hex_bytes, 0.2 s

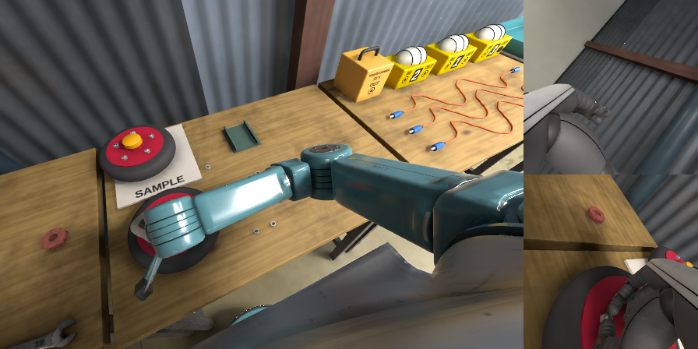R -218 481 161, 0 100 0, -85 0 52, 1, tips 17 36 106, 18 59 108, 7 43 68. L -552 -97 72, -34 -2 94, 90 26 34, 96, tips 15 12 123, 21 -106 124, 4 -106 125. Base. Head -25 54. Camera 534, 0 81 59, 100 0 0

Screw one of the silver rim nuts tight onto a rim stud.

80D8067FF7FA809564F8D7FA7BC81B7FA83E81B800800800800800800800800800000800800800800800800800800800800800800800800
